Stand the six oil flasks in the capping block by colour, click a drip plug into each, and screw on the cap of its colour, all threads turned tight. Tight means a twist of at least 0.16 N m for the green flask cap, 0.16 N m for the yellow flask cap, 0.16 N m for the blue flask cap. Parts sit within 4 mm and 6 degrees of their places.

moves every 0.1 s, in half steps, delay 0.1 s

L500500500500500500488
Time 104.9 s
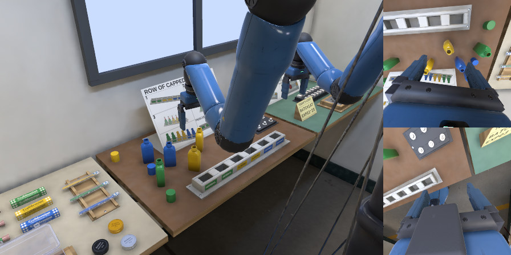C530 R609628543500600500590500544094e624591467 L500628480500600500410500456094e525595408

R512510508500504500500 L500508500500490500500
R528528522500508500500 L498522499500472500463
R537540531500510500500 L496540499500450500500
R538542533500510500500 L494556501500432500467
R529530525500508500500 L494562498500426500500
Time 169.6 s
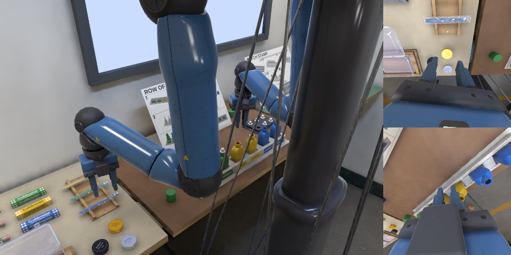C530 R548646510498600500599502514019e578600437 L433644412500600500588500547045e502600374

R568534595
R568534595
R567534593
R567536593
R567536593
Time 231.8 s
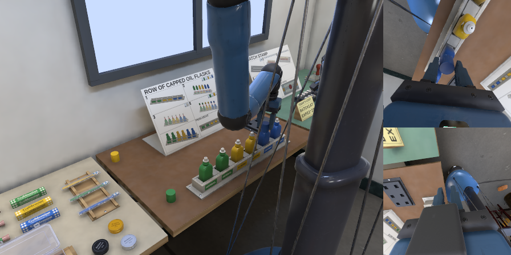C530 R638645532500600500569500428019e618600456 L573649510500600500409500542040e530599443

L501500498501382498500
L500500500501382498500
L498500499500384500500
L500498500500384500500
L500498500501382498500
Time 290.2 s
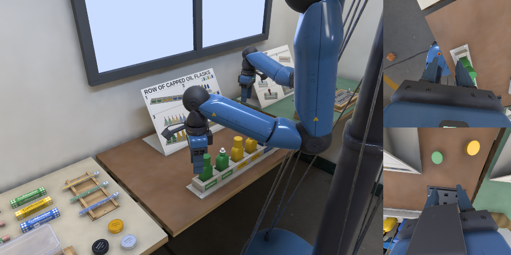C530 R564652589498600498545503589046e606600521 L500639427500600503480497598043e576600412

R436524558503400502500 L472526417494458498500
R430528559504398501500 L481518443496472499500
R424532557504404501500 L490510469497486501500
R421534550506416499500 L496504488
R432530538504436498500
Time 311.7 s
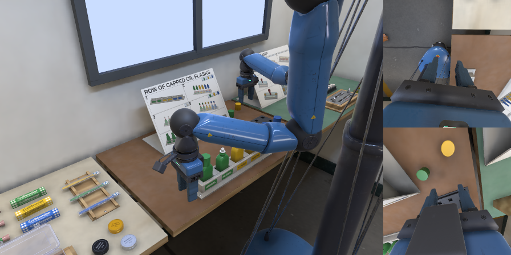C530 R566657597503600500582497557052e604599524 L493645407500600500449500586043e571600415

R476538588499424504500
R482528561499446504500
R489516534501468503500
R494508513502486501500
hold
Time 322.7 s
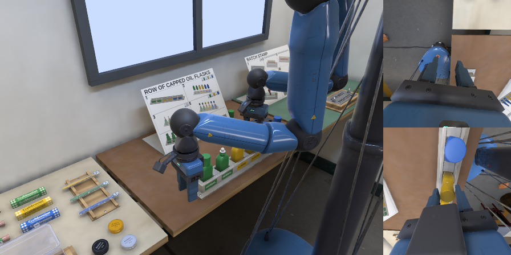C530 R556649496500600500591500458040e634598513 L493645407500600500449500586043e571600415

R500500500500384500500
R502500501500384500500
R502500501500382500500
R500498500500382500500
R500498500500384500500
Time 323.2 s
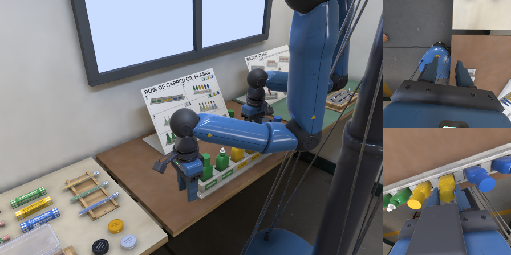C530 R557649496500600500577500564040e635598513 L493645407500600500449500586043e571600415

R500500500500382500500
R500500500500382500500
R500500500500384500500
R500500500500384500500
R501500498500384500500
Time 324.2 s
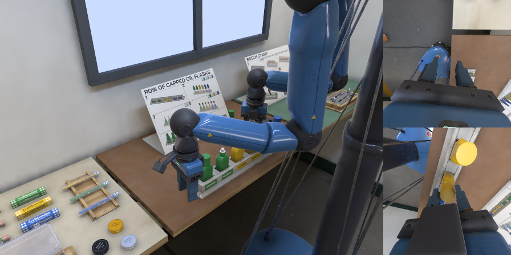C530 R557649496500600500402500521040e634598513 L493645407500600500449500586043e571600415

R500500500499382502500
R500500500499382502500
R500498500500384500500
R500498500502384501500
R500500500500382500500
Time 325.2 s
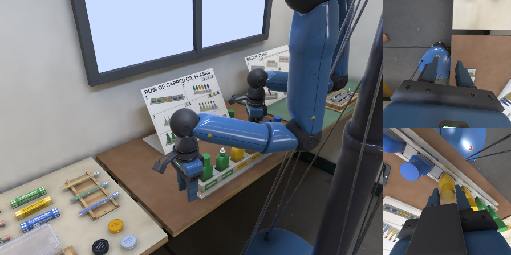C530 R557649496500600500498500400039e635598513 L493645407500600500449500586043e571600415

hold
R500500500500526500500
R500500500500574500500
R500500500500608500500
R500500500501616498500
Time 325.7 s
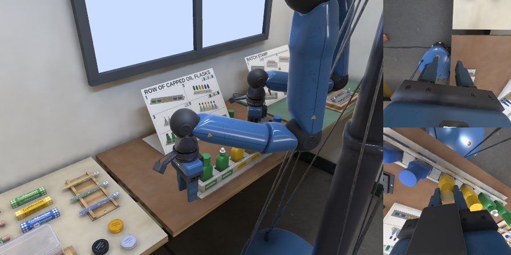C530 R557649496500600500472500404032e635598513 L493645407500600500449500586043e571600415

R500500500501616498500
R500500500500618500500
R500500500500618500500
R500500500500618500500
R500500500500618500500
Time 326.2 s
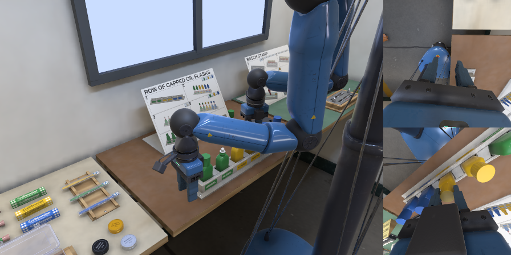C530 R557649496500600500402500483032e635598513 L493645407500600500449500586043e571600415

R500500500500616500500
R500500500500616500500
R500500500500618500500
R500500500500618500500
R500500500500616500500
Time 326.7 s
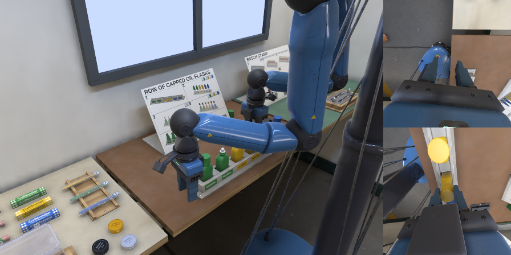C530 R557649496500600500442500581032e635598513 L493645407500600500449500586043e571600415

R500500500500618500500
R500500500500618500500
R500500500500618500500
R500500500500618500500
R500500500500618500500
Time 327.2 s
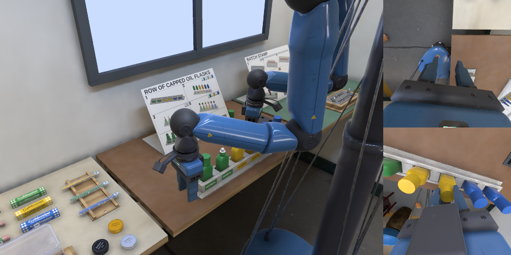C530 R557650496500600500548500588032e634598513 L493645407500600500449500586043e571600415

R500500500500616500500
R500500500500616500500
R500500500500618500500
R500500500500618500500
R500500500500616500500
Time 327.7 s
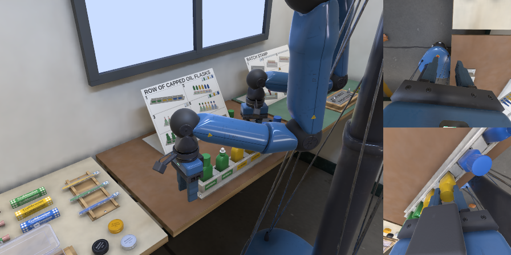C530 R557650496500600500599500484032e634598513 L493645407500600500449500586043e571600415

R500500500500618500500
R500500500502618501500
R500500500502590501500
R500500500500542500500
R500500500500512500500
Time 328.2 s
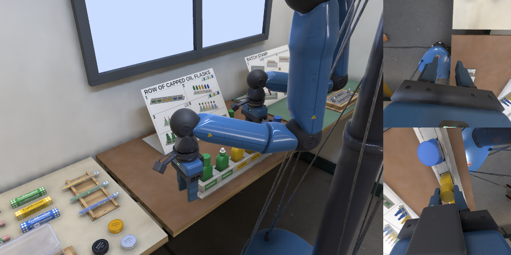C530 R557650496500600500544500410032e634598513 L494645407500600500449500586043e571600415

hold
hold
R500500500500500500510
R500500500500500500508
hold
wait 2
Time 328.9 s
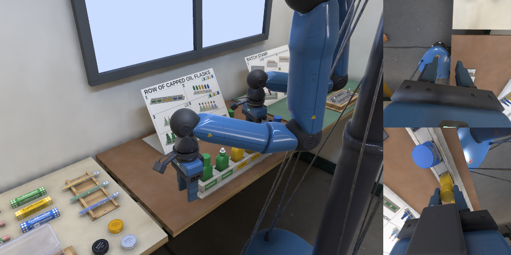C530 R557650496500600500542500409039e634598513 L493645407500600500449500586043e571600415

hold
R500500500500472500500
R500500500500426500500
R500498500500394500500
R500498500500384500500
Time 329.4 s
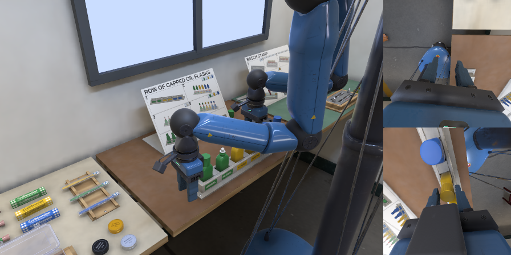C530 R557650496500600500564500423040e634598513 L493645407500600500449500586043e571600415

R500500500500382500500
R500500500500382500500
R502500501500410500482
R500500500500458500500
R500500500
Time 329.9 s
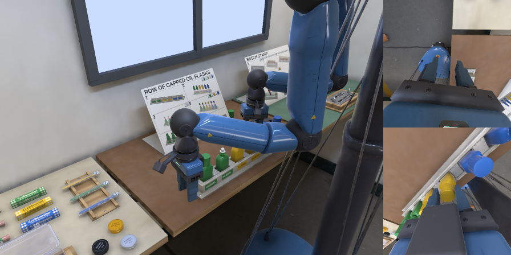C530 R557650496500600500598500520040e635598513 L493645407500600500449500586043e571600415

hold
hold
hold
R500500500500526500500
R500500500500574500500
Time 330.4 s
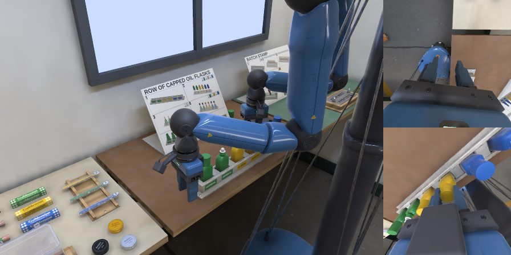C530 R557650496500600500598500518032e635598513 L493645407500600500449500586043e571600415

R500500500500606500500
R500500500500616500500
R500500500500618500500
R500500500500618500500
R500500500500592500500
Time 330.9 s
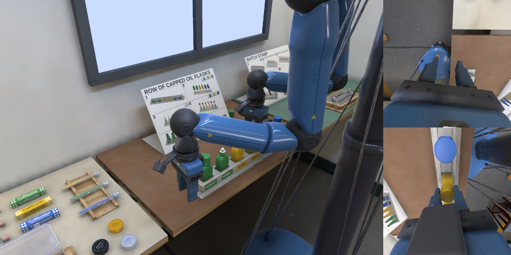C530 R557650496500600500560500420033e634598513 L493645407500600500449500586043e571600415

R500500500500546500500
R500500500500514500500
hold
hold
R500500500500504500511
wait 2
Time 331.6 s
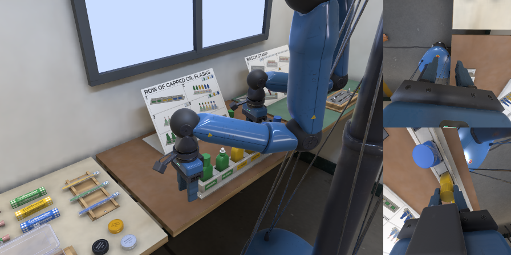C530 R557650496500600500543500410032e634598513 L493645407500600500449500586043e571600415

hold
hold
hold
R500490500
R500472500
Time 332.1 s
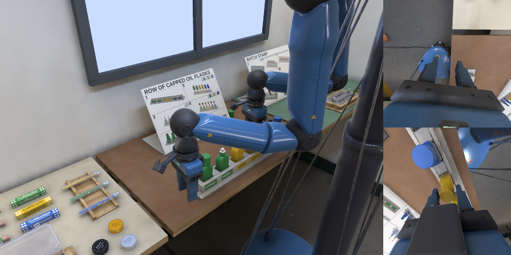C530 R557650496500600500542500409043e634598513 L493645407500600500449500586043e571600415

R500458507499484502500
R499450519497456501500
R498456538497436501503
R497470557497424501500
R497484571497420501505
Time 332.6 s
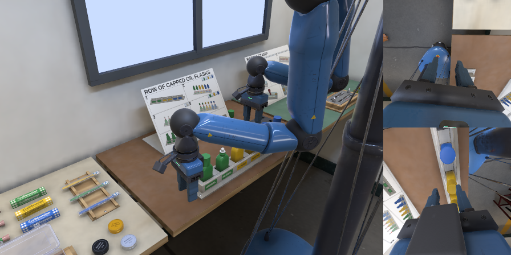C530 R556638504500600498577499436043e634598510 L493645407500600500449500586043e571600415

R496498580499422502500
R497508585501424503500
R497514588502424504500
R497522593502424504500
R496526597502424504503
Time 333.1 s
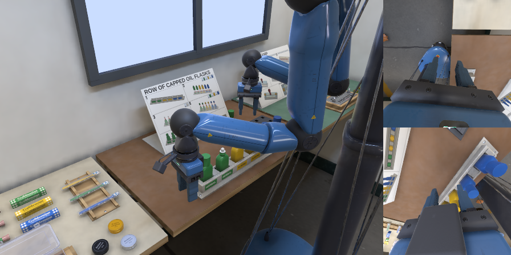C530 R556640525499600496600501497048e631599503 L493645407500600500449500586043e571600415

R496530601504422505500
R496532604504420505500
R497534607505418503500
R497538610505416503500
R495540613505412503500
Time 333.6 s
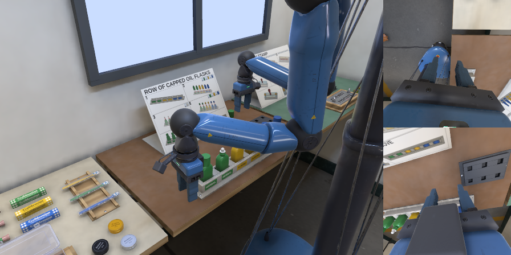C530 R555648553497600497574504567051e619601504 L493645407500600500449500586043e571600415

R492540614505408503500
R489542611506406502500
R485544606507404500500
R482540592507408500500
R482534575506418499500
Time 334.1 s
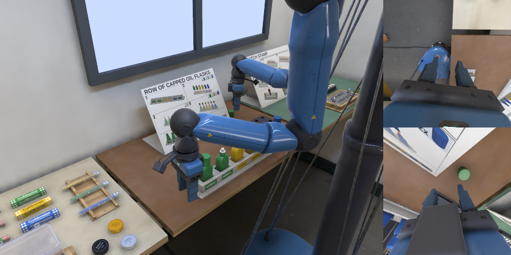C530 R552660583498600498495502600051e604600520 L493645407500600500449500586043e571600415

R484526552504438498500
R488516531504460498500
R494508515503480499500
hold
hold
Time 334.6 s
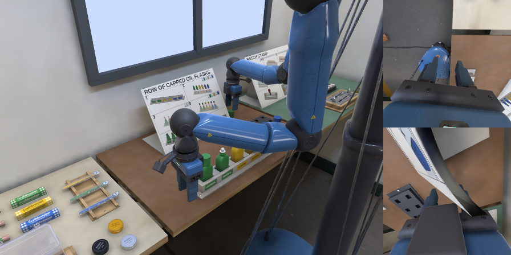C530 R549665593500600499455501589051e597597530 L493645407500600500449500586043e571600415

hold
hold
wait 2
R497506501
R497514501500498500495
R497522501
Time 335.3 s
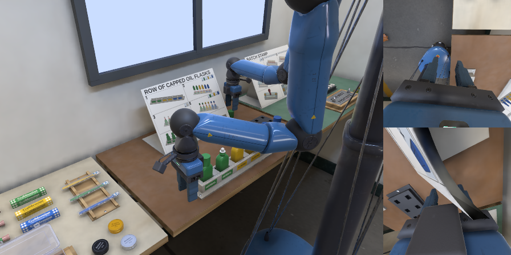C530 R549666593500600500455500589051e597597530 L493645407500600500449500586043e571600415

R497528501503500499492
R497528501
R500526500
R500520500
R500512500
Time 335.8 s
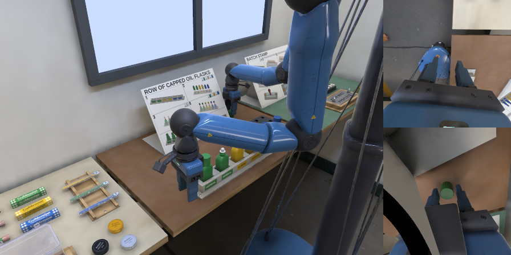C530 R548673593500600501454499589043e595596531 L493645407500600500449500586043e571600415

R500506500
hold
hold
R500498500500500500480
hold
hold
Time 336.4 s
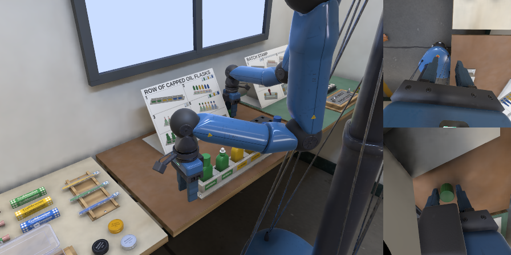C530 R548675593500600501454499589043e595596532 L493645407500600500449500586043e571600415

hold
hold
hold
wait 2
R501486498
R503466495499500502500
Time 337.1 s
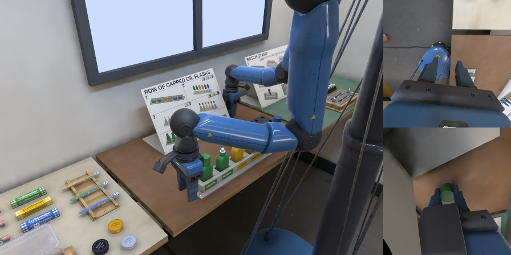C530 R548674593500600501454499589032e595596532 L493645407500600500449500586043e571600415

R519444472496496509500
R533428445493490517500
R529430416495468514500
R514440395500444507500
R495452385505428503500
